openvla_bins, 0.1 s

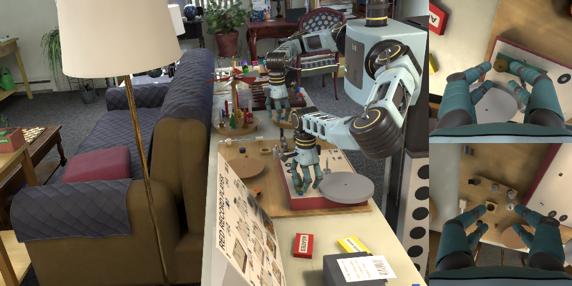R 253 -107 1591, 10 90 42, 33 37 -87, 45, tips 18 -30 131, 19 31 131, -19 30 131, -19 -31 131. L 290 128 1274, 10 90 42, -33 -37 87, 28, tips 18 22 131, 19 -22 131, -19 -22 131, -19 21 131. Base. Camera 772, -10 -90 -42

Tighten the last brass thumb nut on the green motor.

128 128 128 128 128 128 102 128 128 128 128 128 128 128 128 128 128 128 128 128 128 128 128 128 128 59 128 125 128 128 130 128 128 130 128 128 126 128 128 128 128
